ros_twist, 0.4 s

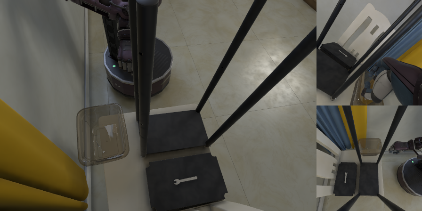R 318 -453 710, 22 -24 -94, 59 -74 33, 5, tips 14 25 90, 15 50 91, 5 37 62, -8 34 55, -18 32 50. Camera 602 -785 1234, -22 45 -86, 83 55 8

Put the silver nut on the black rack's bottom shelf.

twist: {linear: {x: -0.071, y: -0.197, z: -0.117}, angular: {x: -0.13, y: -0.12, z: -0.57}}
gripper: {position: 0.005}
thumb: {thumb_x: -0.003, thumb_y: -0.006, thumb_z: 0.004}
index: {index_x: -0.005, index_y: 0.014, index_z: 0.005}
middle: {middle_x: 0.000, middle_y: -0.001, middle_z: 0.002}
ring: {ring_x: 0.000, ring_y: -0.003, ring_z: 0.000}
little: {little_x: -0.001, little_y: 0.001, little_z: 0.001}
